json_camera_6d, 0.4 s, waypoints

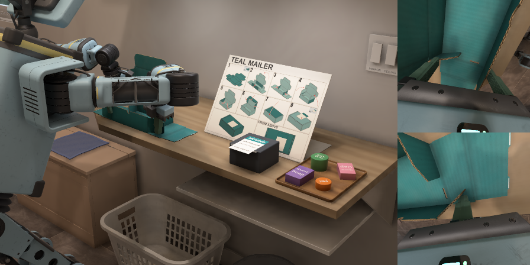R -148 -9 1890, -5 82 57, 72 42 -54, 0. L -309 -117 2063, 18 85 50, -66 48 -57, 110. Base. Camera 738, -2 -92 -38
{"right": {"position": [-0.148, -0.009, 1.890], "rotation": [0.688, -0.382, 0.617, 0.724, 0.424, -0.545], "gripper": 0.000}, "left": {"position": [-0.309, -0.117, 2.063], "rotation": [0.726, 0.228, -0.649, -0.663, 0.481, -0.573], "gripper": 0.110}, "base": [0.000, 0.000, 0.000]}

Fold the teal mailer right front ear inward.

{"right": {"position": [-0.147, -0.008, 1.892], "rotation": [0.688, -0.383, 0.617, 0.724, 0.425, -0.543], "gripper": 0.000}, "left": {"position": [-0.312, -0.098, 2.071], "rotation": [0.728, 0.243, -0.641, -0.680, 0.378, -0.629], "gripper": 0.110}, "base": [0.000, 0.000, 0.000]}
